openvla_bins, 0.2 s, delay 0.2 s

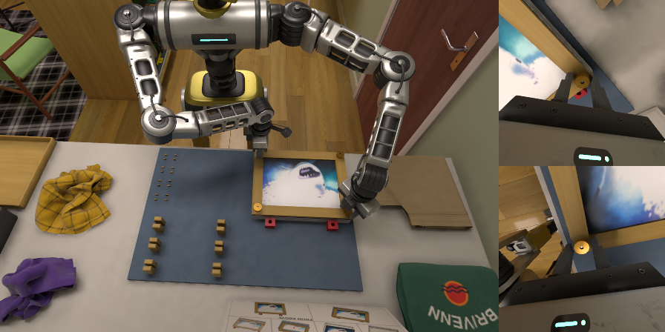R 36 -54 1026, 1 52 86, -4 85 -52, 34. L 309 137 908, 1 52 86, 53 73 -44, 34. Base. Camera 1726, 0 -52 -86

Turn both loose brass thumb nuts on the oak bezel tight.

128 123 119 128 128 128 79 128 123 119 128 128 128 80 128 128 128
